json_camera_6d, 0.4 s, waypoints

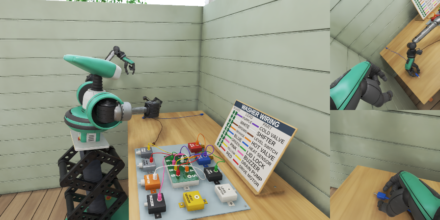R -178 57 1650, -49 83 24, -8 -32 94, 15, tips 15 26 124, 15 69 125, 6 43 74, -10 40 66, -22 39 60. L -298 -317 1629, 0 95 31, -100 0 2, 16, tips 15 -25 124, 16 -68 125, 7 -43 74, -10 -40 65, -21 -39 60. Base. Camera 594, 0 -95 -32
{"right": {"position": [-0.178, 0.057, 1.650], "rotation": [-0.865, -0.447, -0.227, -0.081, -0.321, 0.944], "gripper": 0.015, "thumb": [0.015, 0.026, 0.124], "index": [0.015, 0.069, 0.125], "middle": [0.006, 0.043, 0.074], "ring": [-0.010, 0.040, 0.066], "little": [-0.022, 0.039, 0.060]}, "left": {"position": [-0.298, -0.317, 1.629], "rotation": [-0.019, 0.309, -0.951, -1.000, -0.003, 0.019], "gripper": 0.016, "thumb": [0.015, -0.025, 0.124], "index": [0.016, -0.068, 0.125], "middle": [0.007, -0.043, 0.074], "ring": [-0.010, -0.040, 0.065], "little": [-0.021, -0.039, 0.060]}, "base": [0.000, 0.000, 0.000]}

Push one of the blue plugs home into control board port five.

{"right": {"position": [-0.180, 0.061, 1.651], "rotation": [-0.866, -0.447, -0.225, -0.080, -0.321, 0.944], "gripper": 0.013, "thumb": [0.015, 0.028, 0.124], "index": [0.015, 0.065, 0.125], "middle": [0.006, 0.043, 0.074], "ring": [-0.010, 0.041, 0.066], "little": [-0.021, 0.038, 0.060]}, "left": {"position": [-0.297, -0.318, 1.629], "rotation": [-0.019, 0.309, -0.951, -1.000, -0.003, 0.019], "gripper": 0.015, "thumb": [0.016, -0.026, 0.124], "index": [0.015, -0.069, 0.125], "middle": [0.006, -0.043, 0.074], "ring": [-0.010, -0.040, 0.065], "little": [-0.021, -0.039, 0.060]}, "base": [0.000, 0.000, 0.001]}
